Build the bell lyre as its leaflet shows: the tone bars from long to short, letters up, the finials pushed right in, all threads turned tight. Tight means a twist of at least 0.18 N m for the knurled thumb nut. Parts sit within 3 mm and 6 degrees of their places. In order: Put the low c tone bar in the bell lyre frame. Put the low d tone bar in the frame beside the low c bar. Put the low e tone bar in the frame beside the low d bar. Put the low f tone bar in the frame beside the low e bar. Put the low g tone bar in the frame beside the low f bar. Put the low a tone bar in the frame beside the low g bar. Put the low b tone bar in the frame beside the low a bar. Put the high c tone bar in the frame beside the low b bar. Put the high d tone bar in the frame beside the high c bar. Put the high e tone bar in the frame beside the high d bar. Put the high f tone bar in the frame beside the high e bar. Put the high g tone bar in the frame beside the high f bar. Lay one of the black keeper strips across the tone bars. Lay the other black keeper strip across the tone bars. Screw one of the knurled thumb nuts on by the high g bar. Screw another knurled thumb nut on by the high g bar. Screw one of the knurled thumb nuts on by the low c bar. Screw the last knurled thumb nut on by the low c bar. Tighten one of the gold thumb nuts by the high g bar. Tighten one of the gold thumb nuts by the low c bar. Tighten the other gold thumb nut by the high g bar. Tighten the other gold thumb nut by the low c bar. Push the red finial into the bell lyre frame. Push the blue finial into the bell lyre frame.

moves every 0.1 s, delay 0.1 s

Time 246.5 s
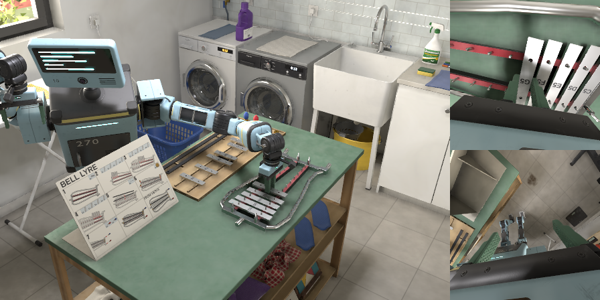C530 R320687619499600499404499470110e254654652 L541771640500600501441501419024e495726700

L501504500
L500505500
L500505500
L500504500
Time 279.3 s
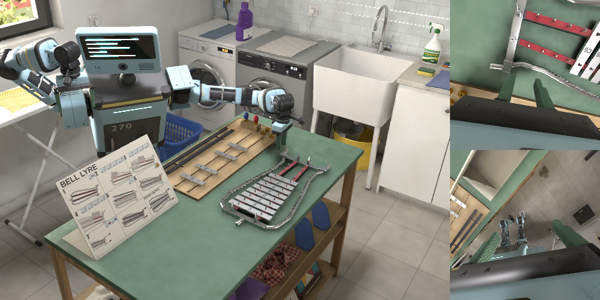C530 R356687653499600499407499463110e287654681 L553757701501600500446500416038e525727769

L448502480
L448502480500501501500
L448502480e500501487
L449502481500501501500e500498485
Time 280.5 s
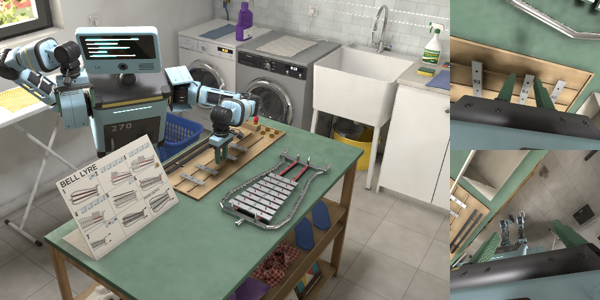C530 R356686653499600499407499463110e287653681 L487760675500600500443500418038e522725740

L450503482500502500500e485498461
L451508482e482504461
L454513483
L466516487500501501500
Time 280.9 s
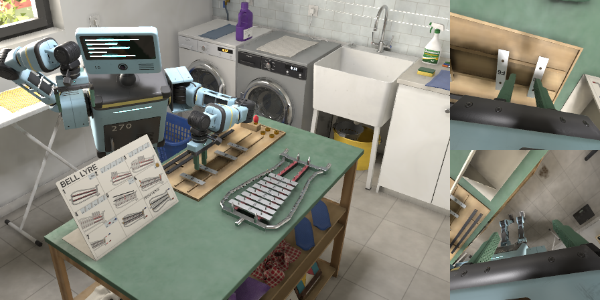C530 R356687653499600499407499463110e287654681 L466763667501600500441501419038e514725723

L479516492
L491510497
L497504499
hold
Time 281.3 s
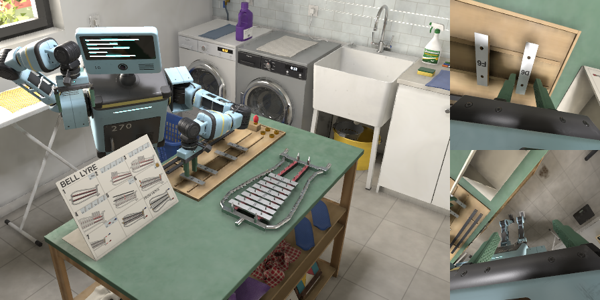C530 R356687653499600499407499463110e287654681 L460768665500600501441500419038e511728719

L500500500
L501501500
L503506499499500500500
L505511498
L504514499
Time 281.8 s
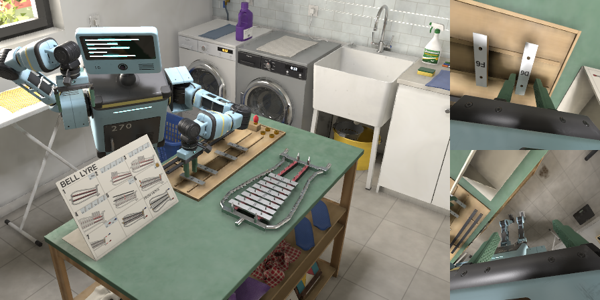C530 R356687653499600499407499463110e287654681 L461770664500600500441500420038e512729720

L502513499
L500510499
L500506500
hold
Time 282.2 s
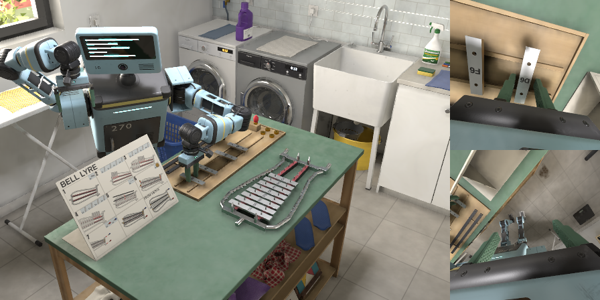C530 R356687653499600499407499463110e287654681 L461775664500600500441500420038e512731721

hold
L500500500
hold
L500500500500500500462
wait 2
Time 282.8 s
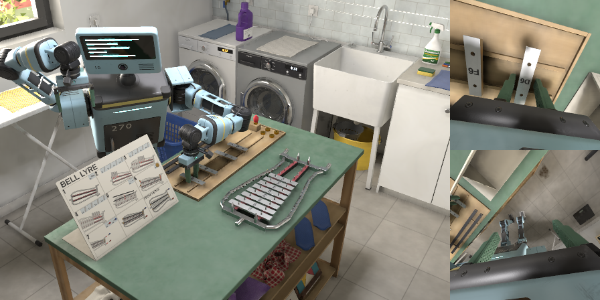C530 R356687653499600499407499463110e287654681 L461775664500600500441500420036e512731721

hold
L500499500
L500493500
L501485500
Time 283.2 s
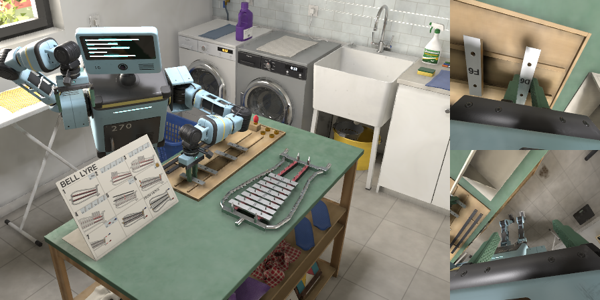C530 R356687653499600499407499463110e287654681 L461775664500600500441500420024e512731721

L507473500
L516466500
L530473501
L543485502
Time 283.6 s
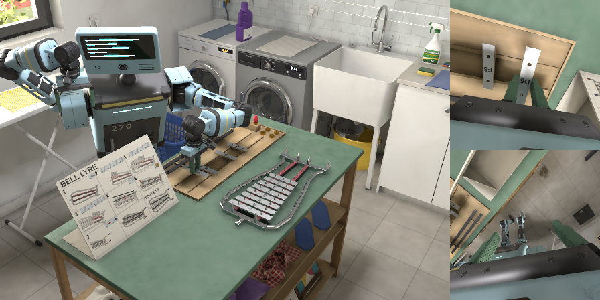C530 R356687653499600499407499463110e287654681 L466763664500600499441499420024e513727722

L551494503
L552498502
L551501502e510495522
L551501502e509494521
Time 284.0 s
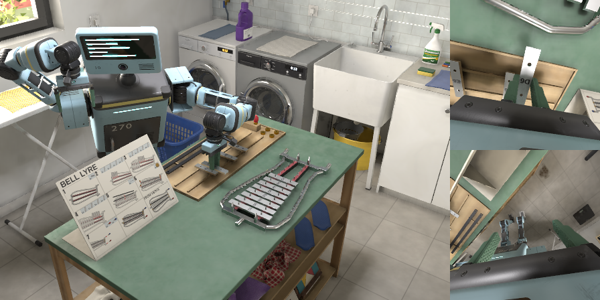C530 R356687653499600499407499463110e287654681 L488761666499600500441499420024e519724732

L551500502500499499500
L552499502
L552499502
L552500502
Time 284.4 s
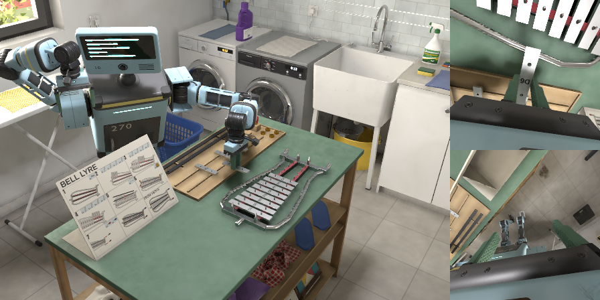C530 R356687653499600499407499463110e287654681 L513761667500600500441500419024e522722741

L551500502
L552500502
L551500502
L551500502
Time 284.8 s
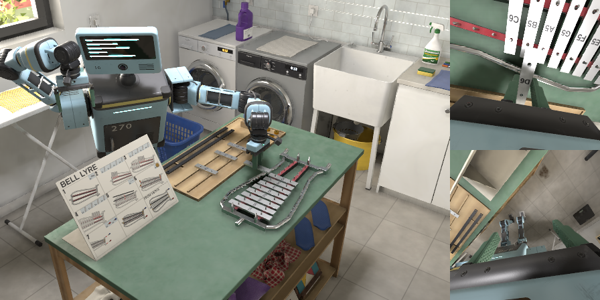C530 R356687653499600499407499463110e287654681 L533761668499600500441500419024e523722742

L551500502
L550502501
L545507500
L537512501
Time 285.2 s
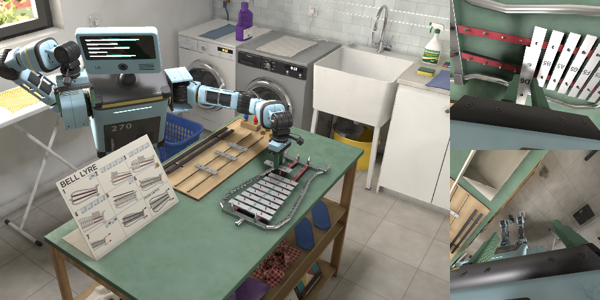C530 R356687653499600499407499463110e287654681 L557762669499600500441499419024e520720735

L521513500
L507512499
L500507499
L499502500500500499500
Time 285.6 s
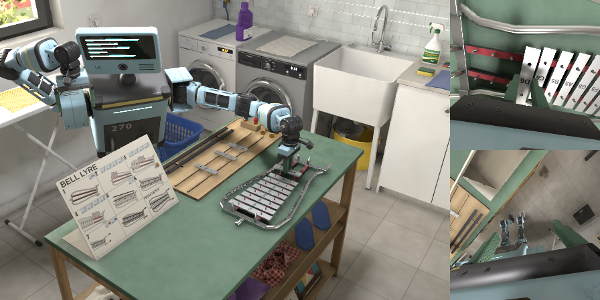C530 R356687653499600499407499463110e287654681 L562767669500600500441500419024e519720732

hold
hold
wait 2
L500500499
hold
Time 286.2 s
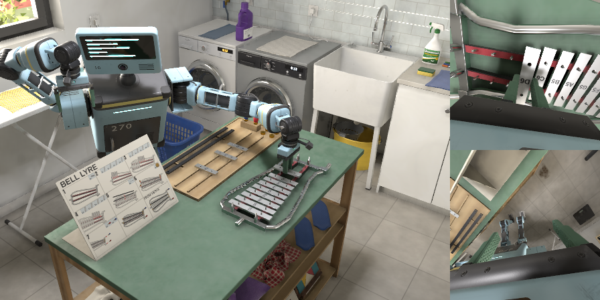C530 R356687653499600499407499463110e287654681 L562767669500600500441500419024e519721733

L499500499
hold
hold
hold
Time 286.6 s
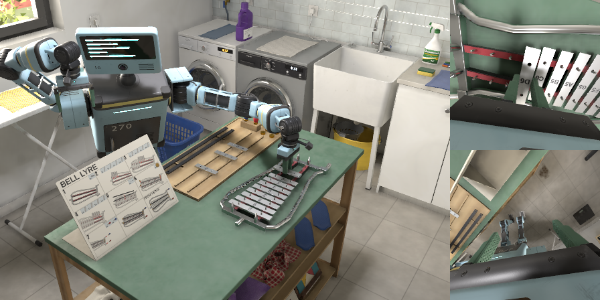C530 R356687653499600499407499463110e287654681 L562767669500600500441500419024e519721733

L501500500
L502502501
L502504501
L501505501
L500505500
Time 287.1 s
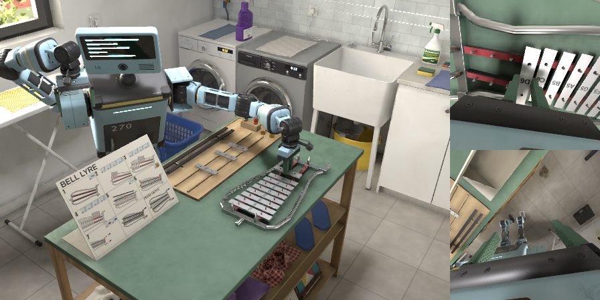C530 R356687653499600499407499463110e287654681 L563768669500600500441500419024e519721732

L500505500
L501505500
L501505500
L501505501
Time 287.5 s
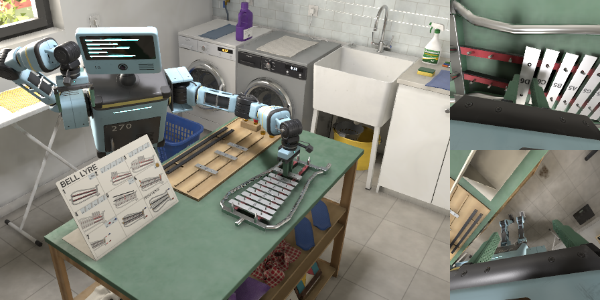C530 R356687653499600499407499463110e287654681 L563770669500600500441500419024e519722733

L501505501
L501505501
L501504500
L501503500
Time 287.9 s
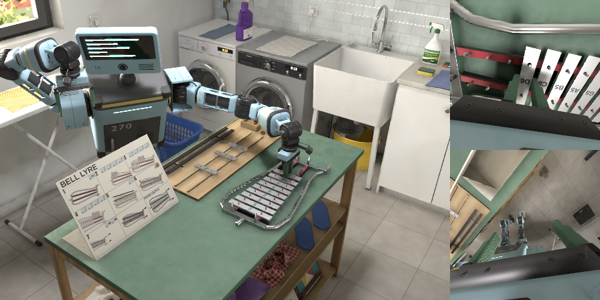C530 R356687653499600499407499463110e287654681 L563772669500600500441500419024e519723733

hold
hold
hold
L501500501500500500510
L501500501500500500503
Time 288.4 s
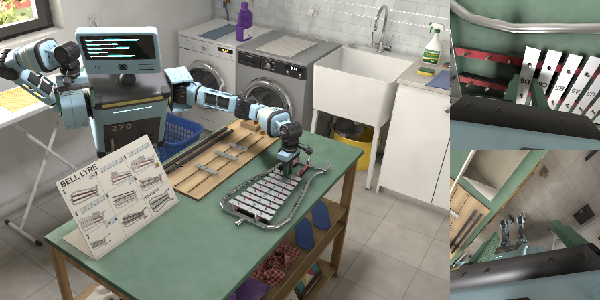C530 R356687653499600499407499463110e287654681 L563773669500600500441500419026e519723733

L500499500
L499497499
L500495500
L500493500
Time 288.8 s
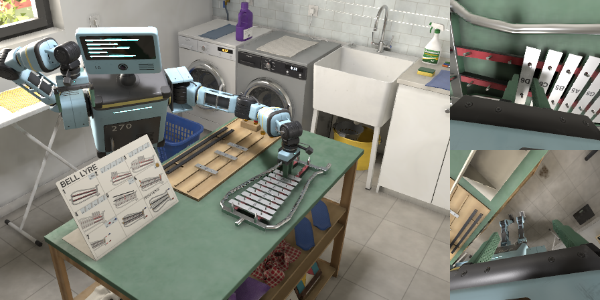C530 R356687653499600499407499463110e287654681 L563772670500600500441500419027e519723733

L500491500
L500489500
L497485502
L491480506
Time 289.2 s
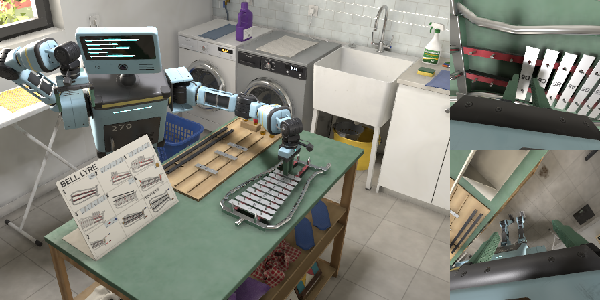C530 R356687653499600499407499463110e287654681 L562767670500600500441500419027e519721733

L482481512
L472489518
L466496523e511502542
L460499527e509501544
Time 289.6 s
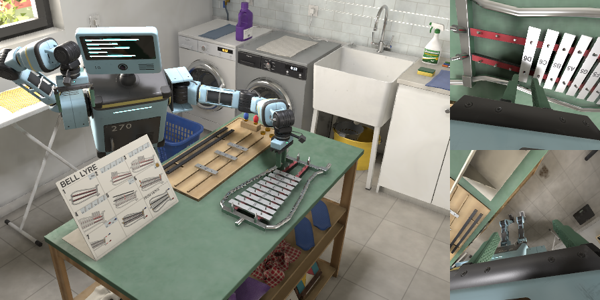C530 R356686653499600499407499463110e287654681 L552761677501600500441500419027e524721747

L456500530e507500542
L454500531
L453500531
L453500531
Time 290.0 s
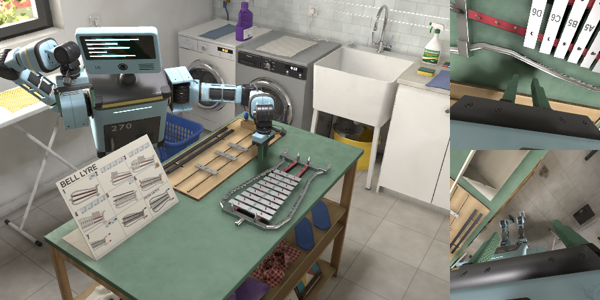C530 R356687653499600500407499463110e287654681 L535761688501600500441500419027e526721761

L454501531
L453500531
L453501530
L454506530
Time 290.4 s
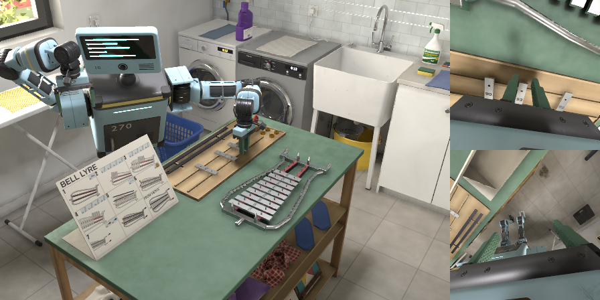C530 R356687653499600499407499463110e287654681 L512761703501600500441500419027e525719777

L457511529
L467515522
L479516514
L489511506
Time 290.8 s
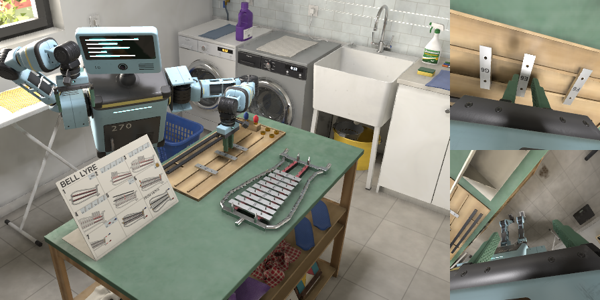C530 R356687653499600499407499463110e287654681 L498767712501600500441501419027e524719784

hold
hold
L500500500
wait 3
L501501500
hold
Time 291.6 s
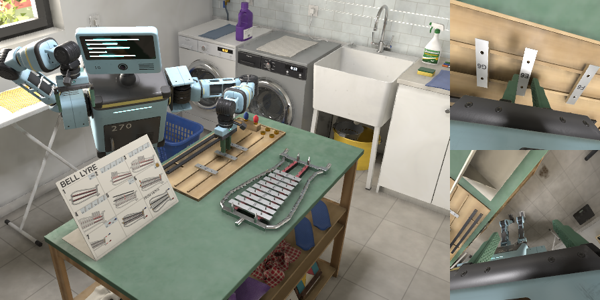C530 R356687653499600499407499463110e287654681 L496768713500600500441500419027e524719784

hold
hold
L499505501500500501511
L498511501
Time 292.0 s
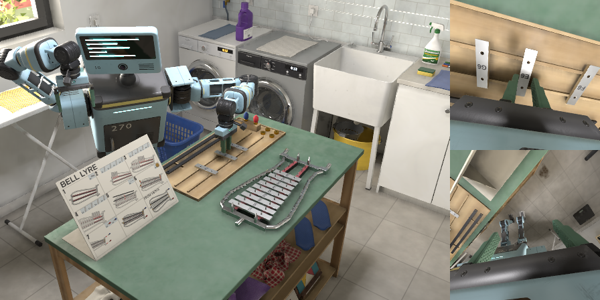C530 R356687653499600499407499463110e287654681 L497769713500600500441500419035e524719785

L499513501
L500513500
L500510500
L500506500
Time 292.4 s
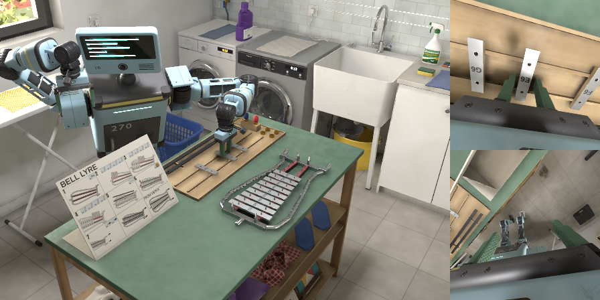C530 R356687653499600499407499463110e287654681 L496774713499600500441500419038e524719785

L500502500
L500501500
hold
hold
L500500500500500500462
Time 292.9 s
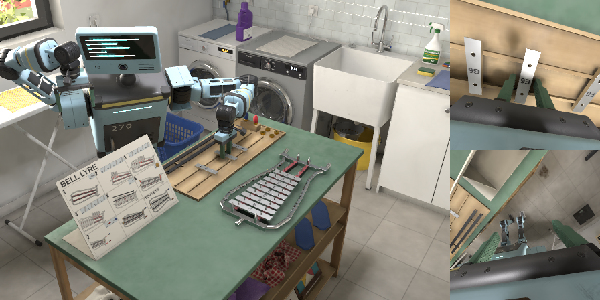C530 R356687653499600499407499463110e287654681 L496775713500600500441500419038e523719785

hold
hold
hold
L500498500
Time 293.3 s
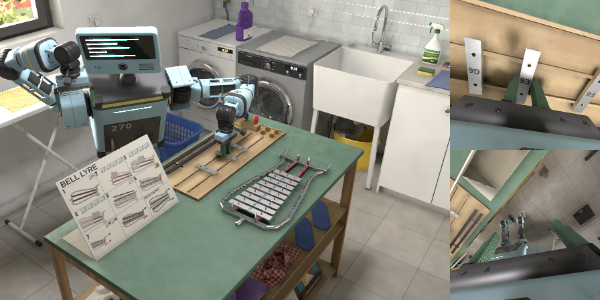C530 R356687653499600499407499463110e287654681 L496775713500600500441500419024e523719785

L500493500
L501485499
L506474497
L513466493
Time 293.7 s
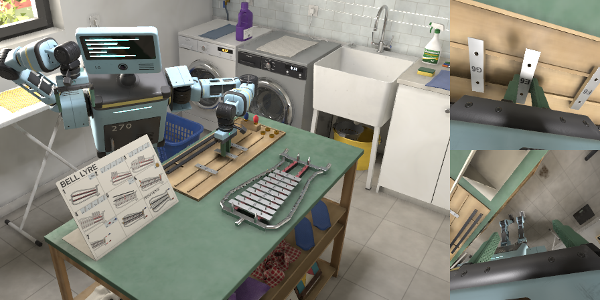C530 R356687653499600499407499463110e287654681 L496772713500600500441500419024e524719785

L527473486
L539485479
L546495476500500499500e504499484
L547499475e503499483
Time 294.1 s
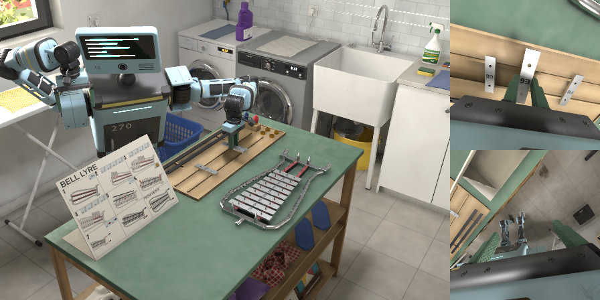C530 R356687653499600499407499463110e287654681 L510761706499600500441499419024e525718779

L547499475e502504480
L547501475e502506477
L547502475e502502473
L548501475e501502471
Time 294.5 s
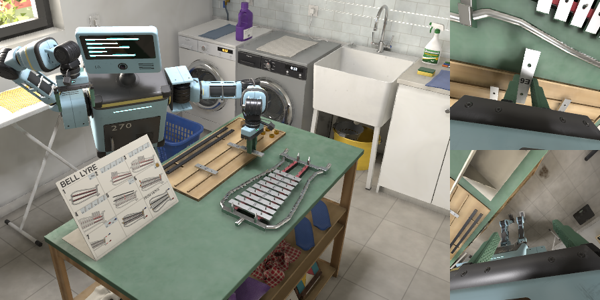C530 R356686653499600499407499463110e287653681 L530760696499600500441500419024e526720769

L548500475
L547500476
L545501476
L544501476
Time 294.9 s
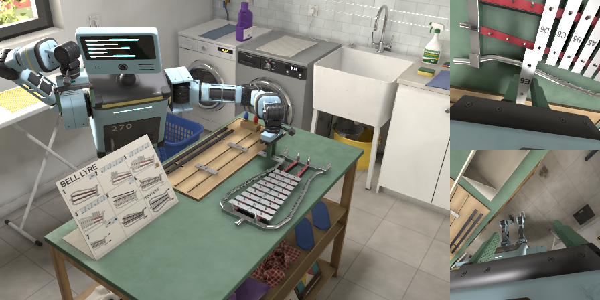C530 R356686653499600499407499463110e287654681 L548760686499600500441499419024e526720758

L540506479
L535512482
L523515489
L509513495500499498500
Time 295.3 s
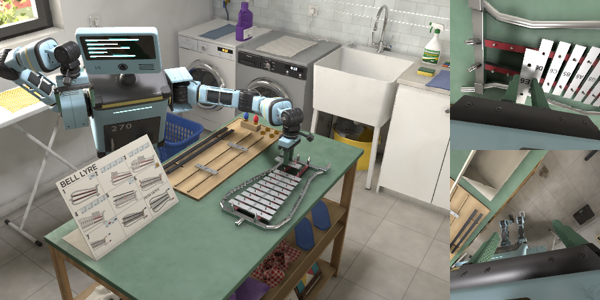C530 R356687653499600499407499463110e287654681 L566764677498600500441499419024e521720737

L502508500
L501503501
hold
hold
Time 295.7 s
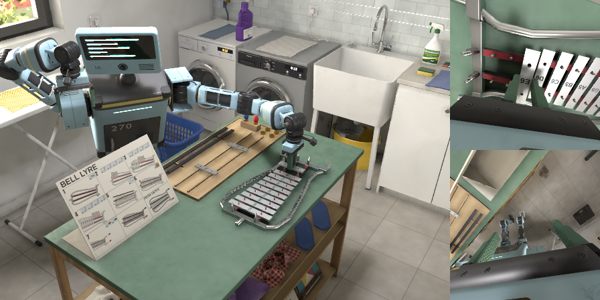C530 R356686653499600499407499463110e287654681 L568767677500600500442500419024e521721738

hold
hold
L500501500
L500503500
L500505500
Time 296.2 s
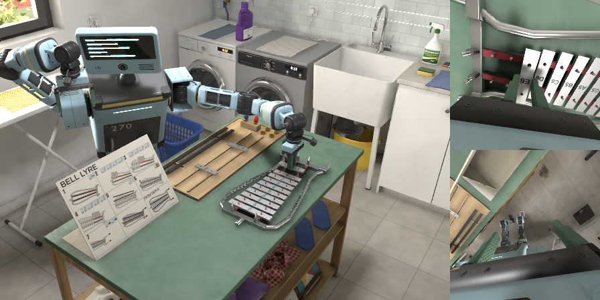C530 R356687653499600499407499463110e287654681 L568767677500600500442500419024e521721737

L500506500
L500505500
L501505500
L501505500
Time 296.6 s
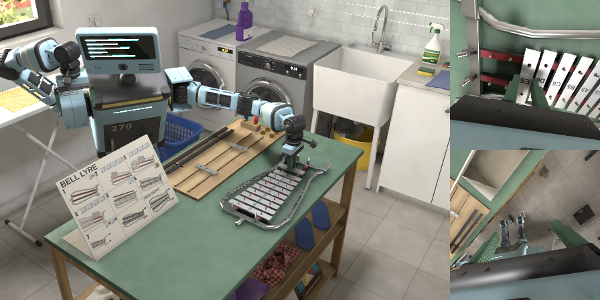C530 R356687653499600499407499463110e287654681 L568769677500600500442500419024e521722738

L500505500
L500505500
L500505501
L500504500
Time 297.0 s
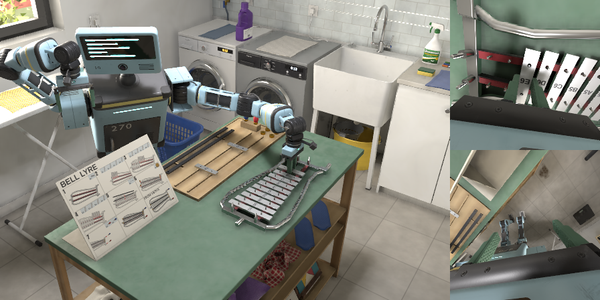C530 R356687653499600499407499463110e287654681 L568771677500600500442500419024e521723738

L500504500
L500503500
hold
hold
